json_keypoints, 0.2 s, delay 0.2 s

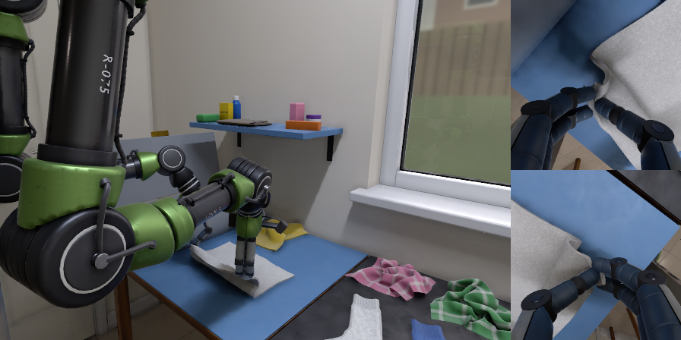R 362 -145 84, -9 0 -100, -83 -56 7, 0, tips 0 -3 141, 12 4 144, -12 6 144. L 386 79 74, -9 0 -100, 67 -74 -6, 0, tips 0 7 142, 12 -9 145, -12 -9 144. Base. Camera -126 -588 467, 74 64 -22, 65 -76 1
{"right": {"points": [372.3, -144.8, 204.0, 370.1, -139.8, 83.7, 353.6, -150.9, 85.2], "thumb": [0.0, -3.5, 140.8], "index": [11.5, 4.4, 143.7], "middle": [-11.5, 6.2, 143.8]}, "left": {"points": [396.2, 78.6, 193.8, 392.6, 71.3, 73.6, 379.1, 86.1, 74.8], "thumb": [0.0, 7.1, 141.7], "index": [11.5, -8.7, 144.9], "middle": [-11.5, -9.1, 144.5]}, "base": [0.0, 0.0, 0.000]}

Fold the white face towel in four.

{"right": {"points": [456.4, -148.6, 212.9, 430.4, -144.5, 95.4, 413.7, -154.3, 100.4], "thumb": [0.0, 15.6, 129.0], "index": [11.5, -11.8, 135.4], "middle": [-11.5, -10.7, 134.9]}, "left": {"points": [466.1, 75.7, 195.5, 437.8, 68.5, 78.7, 424.4, 82.8, 82.7], "thumb": [0.0, -14.4, 129.2], "index": [11.5, 10.0, 135.5], "middle": [-11.5, 9.1, 135.5]}, "base": [-0.1, 0.0, 0.000]}
